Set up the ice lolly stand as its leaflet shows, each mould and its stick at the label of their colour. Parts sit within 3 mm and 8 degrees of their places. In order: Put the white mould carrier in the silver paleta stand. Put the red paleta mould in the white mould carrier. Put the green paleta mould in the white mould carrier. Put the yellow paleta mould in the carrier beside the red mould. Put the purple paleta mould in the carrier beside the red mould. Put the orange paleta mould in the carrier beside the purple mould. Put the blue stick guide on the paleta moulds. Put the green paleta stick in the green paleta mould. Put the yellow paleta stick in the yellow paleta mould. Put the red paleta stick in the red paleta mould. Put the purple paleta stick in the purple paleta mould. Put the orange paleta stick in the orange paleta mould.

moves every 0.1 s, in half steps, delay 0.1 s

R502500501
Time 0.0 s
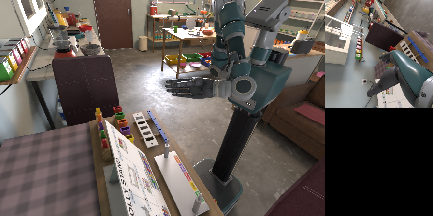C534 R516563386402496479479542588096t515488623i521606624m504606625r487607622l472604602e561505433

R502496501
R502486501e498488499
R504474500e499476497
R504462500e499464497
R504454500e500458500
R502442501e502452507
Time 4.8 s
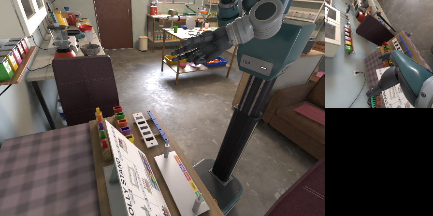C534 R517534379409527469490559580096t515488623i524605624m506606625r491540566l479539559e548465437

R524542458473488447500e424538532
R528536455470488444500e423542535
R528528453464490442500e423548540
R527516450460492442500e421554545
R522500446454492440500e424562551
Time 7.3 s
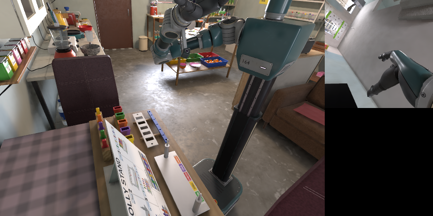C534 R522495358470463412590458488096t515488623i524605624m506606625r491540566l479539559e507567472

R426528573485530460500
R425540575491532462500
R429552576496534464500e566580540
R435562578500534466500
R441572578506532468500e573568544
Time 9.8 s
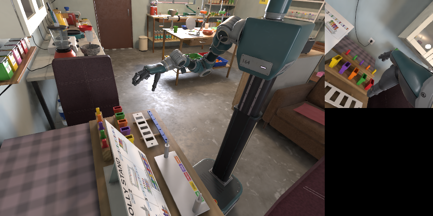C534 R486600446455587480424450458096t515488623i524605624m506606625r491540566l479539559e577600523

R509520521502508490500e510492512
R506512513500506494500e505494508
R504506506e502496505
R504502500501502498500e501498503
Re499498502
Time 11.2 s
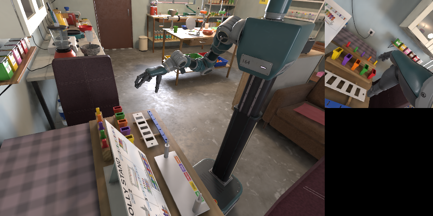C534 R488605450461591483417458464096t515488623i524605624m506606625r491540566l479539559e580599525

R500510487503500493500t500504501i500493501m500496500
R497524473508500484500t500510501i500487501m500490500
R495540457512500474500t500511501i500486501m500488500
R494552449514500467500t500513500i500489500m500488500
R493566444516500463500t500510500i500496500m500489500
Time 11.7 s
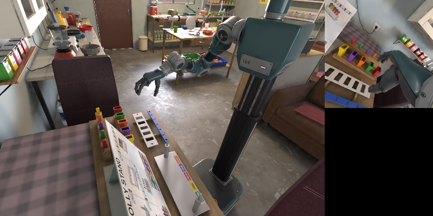C534 R488610446471595487413468463084t515497624i524593626m506597625r491540566l479539559e572600522

R492576446516500463500t500506500i500497500m500495500
R493588455513500471500i500499500m501500500
R497592467510498478500t500508500i500496500m500498500r500500499l500500499
R503580482t500501500i500499500m500498500l499500500
R504560495501500496500t500506500i500498500m500496500l500500499
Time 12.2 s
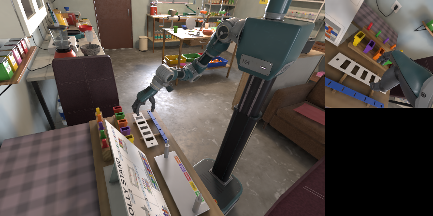C534 R487633434500600500408500460063t515509624i524586626m506588625r491540566l479539559e558604509

R504534501t500497500i500501500m500499500l500500501
Rr500500501
Rm500501500
hold
hold
R500522496497500501500
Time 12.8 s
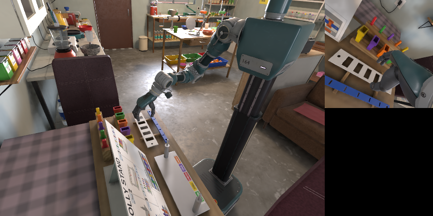C534 R487639434500600500408501460064t515507624i524586626m506587625r491540566l479539560e560606508

R496546492
R496562492
R494560493499502502500
R497558497
R501548498
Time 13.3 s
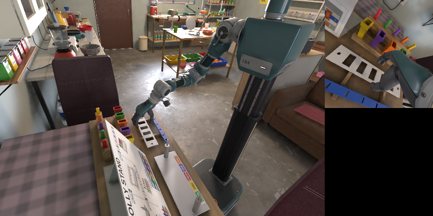C534 R485652432500600499408500461065t515507624i524586626m506587625r491540566l479539560e562608505

R504528500
R503510499
hold
hold
Rt501507500i497494500m498495500
Rt501510500
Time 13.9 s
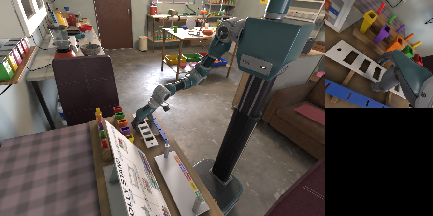C534 R485657432500600499408499461065t515507624i524586626m506587625r491540566l479539560e564609504

Ri498494500m498495500
Rt501507500i500494500m499495500
Rt501509500
Rt501510500
Rm499495500
hold
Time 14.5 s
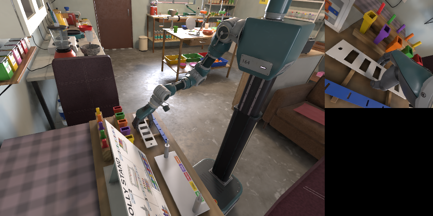C534 R485657432500600499408499461054t516513625i522582626m503582626r491540566l479539560e564609504

hold
R502474501m500495499
R504446501
R504416500
R507402494
R515394478
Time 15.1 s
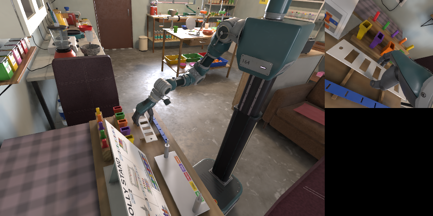C534 R485645432499600499408499461054t517513625i522582626m503581626r491540566l479539560e562608505

R525400460
R538414437500498500500
R546432423
R552450411
R556464406
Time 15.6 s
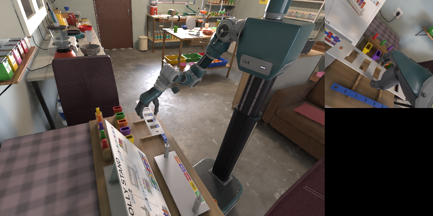C534 R493623418499600499408499460054t517513625i522582626m503581626r491540566l479539560e555609497

R558476402500498500500e488512419
R558484402
R558492402
R558496400501498498500
R559498398e495496421
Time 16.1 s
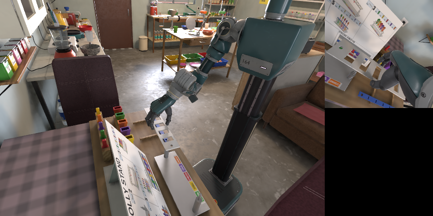C534 R507619393499600499409499459054t517513625i522582626m503581626r491540566l479539560e553612475

R559496398498498499500e469482433
R558498400e452472439
R557500404e463472433
R556506408500498500500e493480427
R551514414
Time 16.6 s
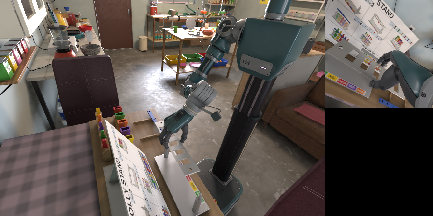C534 R522619367500600499409499458054t517513625i522582626m503581626r491540566l479539560e547608456

R538526437
R523532466
R511524489
R505508498
hold
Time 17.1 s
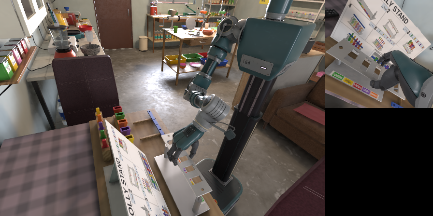C534 R529625356500600499410499457054t517513625i522582626m503581626r491540566l479539560e551607445

hold
R501504496502498501500
R500512496
R500518496
R501520498
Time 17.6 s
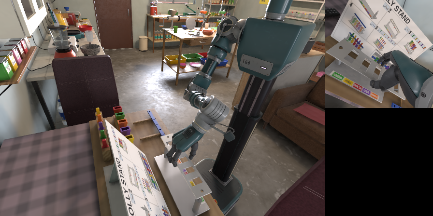C534 R528626355500600500410500456054t517513625i522582626m503581626r491540566l479539560e551607445

R502524501
R502528501
R502532501
R503534499
R503532499
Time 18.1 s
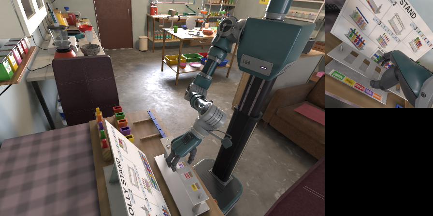C534 R528634355500600500410500457054t517512625i522581626m503581626r491540566l479539560e552608447

R503522499
R502512501
hold
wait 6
R502500501502500501500t500505500i500498500m500498500
Rt499500500i500499500m500499500
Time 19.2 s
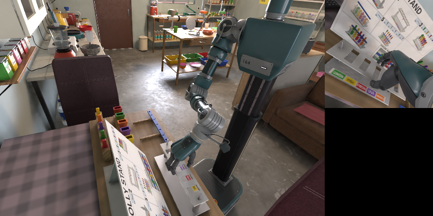C534 R528638355500600500410500457054t517512625i522581626m503581626r491540566l479539560e553609448

Rt500499500i500501500m500501500
Rt500499500i500502500m500502500
Rt500498500i500503500m500503500
Rt500497500i500503500m500503500
Rt499495500i501505500m501506500
Rt499496499m502505499
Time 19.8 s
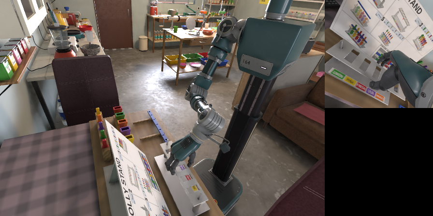C534 R528638355499600501410500457061t517508625i522585626m503584626r491540566l479539560e553609448

R504486501m503504499
R504464501t499499499i501501499e488492493
R503448499
R503446499
R503458499
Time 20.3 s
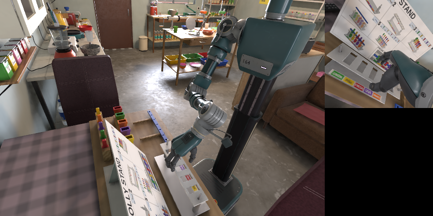C534 R528631356499600501410500457069t516505624i523588625m506589625r491540566l479539560e552607447

R502478501
R502494501
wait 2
Rt499499500i500501500m500499500
Rt499496501i498506501m499488498
Rt499490500i495512500m499469483
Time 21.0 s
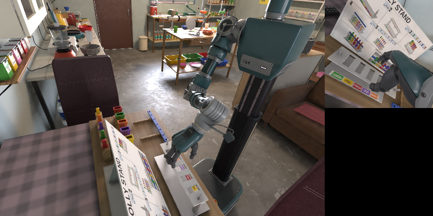C534 R528627356499600501410500457069t515505624i523589625m506589625r491540566l479539560e551607445

Rt500486499i493514499m500458461
Rt500487498i494510498m501469455
hold
hold
Rm500499496
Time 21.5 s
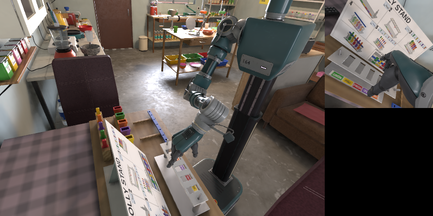C534 R528627356499600501410500457071t515488623i515603625m506544577r491540566l479539560e551607445

Ri500503499m500500498
hold
hold
hold
R500476504498500499500t501507502i500498501
R493454512t501512502i500492502
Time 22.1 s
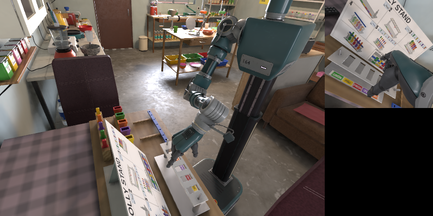C534 R528627356499600501410500457072t515487623i515605624m506544575r491540566l479539560e551607445

R471450538493500497500t500516501i499488501
R448466566488502493500i500488501e460500568
R434486586484502492500t500509499i500490499e456502601
R429500593481500493500i500491500
R429508593481500493500t500505500i500496500
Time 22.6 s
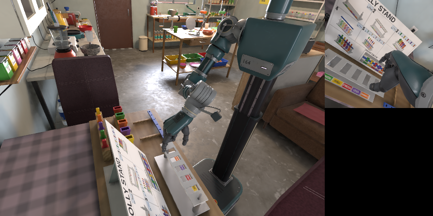C534 R518618367503600493410500457047t515505624i515590626m506544575r491540566l479539560e544606457

R430510591484500492500t500504500i500498500
R430510589484502492500t500508500i500495500m500500499r499500498l500500499
R430512591481502493500t500502500i500498500r499500500
R430510591481500493500t500507500i500493500m500500498r500500498
R427510592483500494500t500497500i500501500m500500501r500500501e498468602
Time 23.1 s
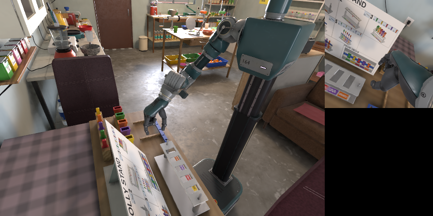C534 R500621390510597477409499458035t515513624i515582625m506544574r490540565l479539559e542605486

R428512591484502492500t500497500m500500501l500500501
R428514591482502491500r500500501
R430512589482500491500
R430510591481500493500
R430510591481502493500
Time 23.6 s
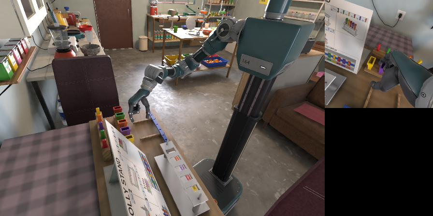C534 R481624413517591462409500458038t515511624i515583625m506544574r490540566l478539560e543597508

R430512591481502493500
R428512591483502494500
R428512591483500494500
R430510591482500491500
R430510589482502491500
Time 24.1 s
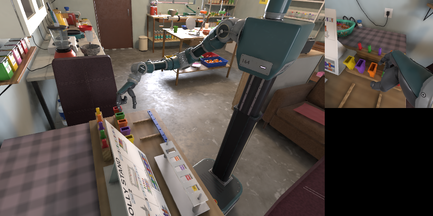C534 R461626437522582447409499460038t515510624i515583625m506544574r490540566l478539560e542589518

R432510586483502494500
R438510580485500494500
R450508565487500495500
R465504547491500497500
R485502524
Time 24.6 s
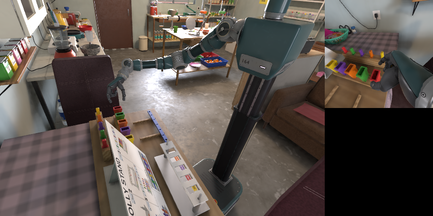C534 R445629456527573437408499460038t515510624i515583625m506544574r490540566l478539560e534587512

R497498509
hold
hold
hold
hold
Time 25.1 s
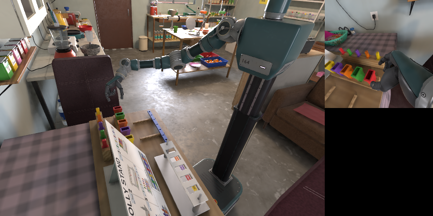C534 R442629461527570434408499460038t515510624i515583625m506544574r490540566l478539560e532586510

R505498498
R505496498
hold
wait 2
R509510488
R513524477500502500500
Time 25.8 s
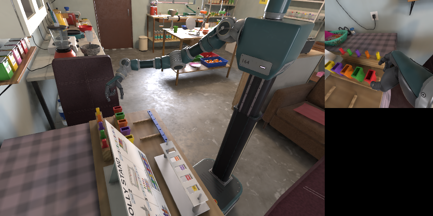C534 R442629461527570435408499461038t515510624i515583625m506544574r490540566l478539560e532586511

R518534468501502498500
R518534468
R517530470
R513524477500502500500
R509514486
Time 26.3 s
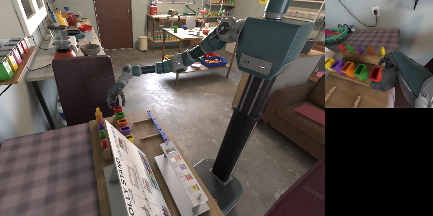C534 R445638453528570434408500461038t515510624i515583625m506544574r490540566l478539560e534591507

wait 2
R504498500
Rt500504500i500497500
Rt500506500i500495500
hold
Rt500504500i500495500
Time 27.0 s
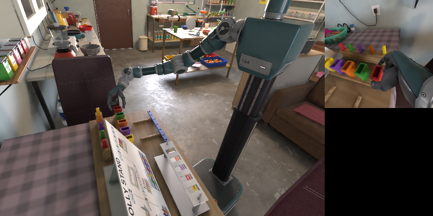C534 R446639452527570434408500462034t515513624i515581625m506544574r490540566l478539560e535592507

Rt500503500i500495500
Rt500503500i500495500
Rt500504500i500498500
Ri500495499m500500499r500500499l501500499
Rt501509499i501490498m500500497r500500497l501500497
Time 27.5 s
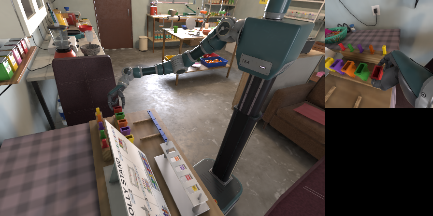C534 R446639452527570434408500462028t515517624i515576626m506544574r490540566l478539560e535592507

Rt501513498i502485497
R503494499t501514498m500500497r500500497l501500497
R503474499t501515497i501486497m500500497r500500497l501500497
R504448500m500500497r500500497
R504422500m500500497r500500497l500500498
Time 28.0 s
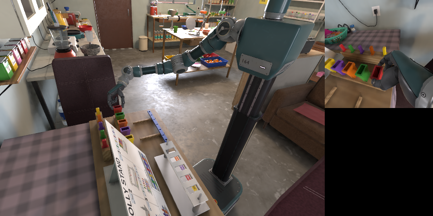C534 R446636452527570434408500462026t515518624i515574625m506544570r490540562l479539556e535591507

R508404496m500500497r500500497l500500498
R520400482
R535406464m500500497r500501498l500501498
R551422444
R562436431m500500497r500501498
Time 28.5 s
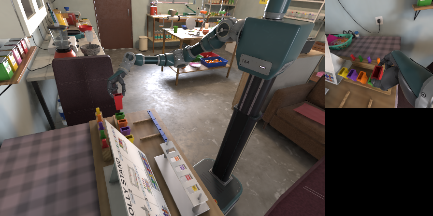C534 R449615449527570434407500462026t515518624i515574625m506544566r490540558l479540553e536586517

R569454423500498500500
R572464420m500501498r499501499l500501499
R573474418
R574480416
R574482416r500502499l500501499
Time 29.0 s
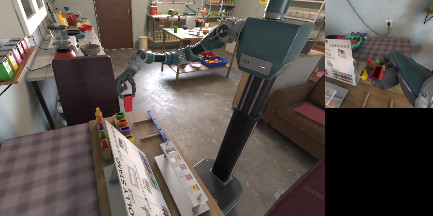C534 R467603427527571435408500462026t515518624i515574625m506545562r490541557l478541551e540585520

R576484415
R576488415
R574490416
R574488416
R574488416
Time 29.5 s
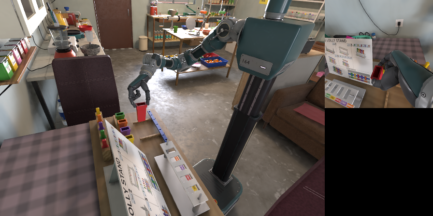C534 R486600406527571435408500461026t515518624i515574625m506545562r490543556l478542551e540591514

R576488417
R576488417499498502500
R574490416
R574492416
R574496416
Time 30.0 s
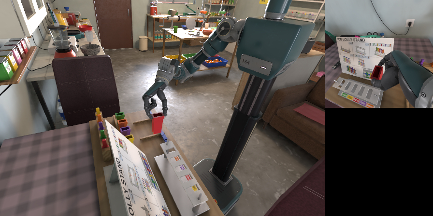C534 R504598384528571435408499460026t515518624i515574625m506545562r490543556l478542551e541601497

R576502417t499515498
R574510416
R570520420
R563536429
R551552444t502515497i502486498
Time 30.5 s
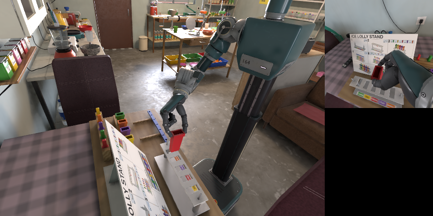C534 R522600363528571435408499460026t513518624i515574625m506545562r490543556l478542551e547609476

R533556468
R516550487
R505530498
hold
R503500499
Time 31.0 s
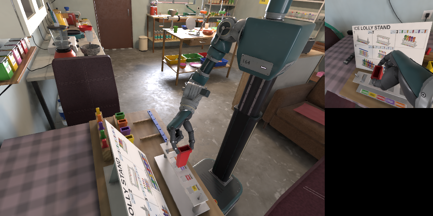C534 R528611357528571435408499460026t514519624i515575625m506545562r490543556l478542551e555613472

hold
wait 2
R502506501499502497500
R500514500500504496500
R503520499500504496500
R503522499
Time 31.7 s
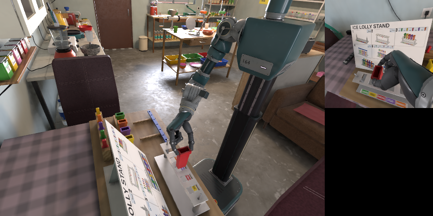C534 R528614357528570434408501462026t514519624i515575625m506545562r490543556l478542551e556613473

R503528499e503502510
R503536499e502502511
R503550499
R502564501
R504564501t503514498i502485497
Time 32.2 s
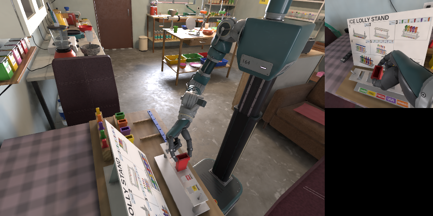C534 R528624356528570434407502462026t514519624i515575625m506545562r490543556l478542551e558614475

R504554500
R504540500
R503528499
hold
R503504499
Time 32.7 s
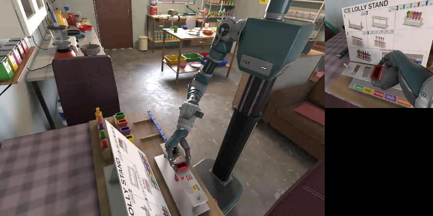C534 R528635356528570434407502462026t516519624i515574625m506545562r490543556l478542551e561615477

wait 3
Rt501511498i501489498
Rt500504500i500496500
Rt500499500i500501500
Rt500499500i500501500
Rt500498500i500502500
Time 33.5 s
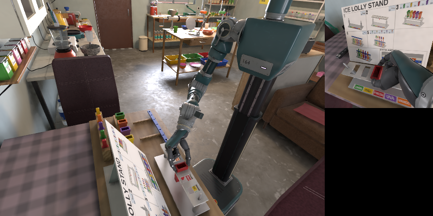C534 R528635356528570434407502462028t515517625i515576626m506545562r490543556l478542551e562615477

Rt500498500i500502500
Rt500495500i500505500m500499502r500499501l500499501
Rt500494500i500506500m500499506r500499502l501497503
Rm500500507r500498506l500499504
Rm500500506r500499504l501498504
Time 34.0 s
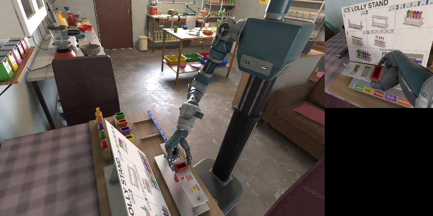C534 R528635356528570434407502462036t515512625i515582626m506544566r490542557l478540552e562615477

R501496503m500500506r500499507l501499505
R496482516
R487466534m500500503l500501503
R476452553501500498500r500500502l500500502
R464448568501500496500e452474559
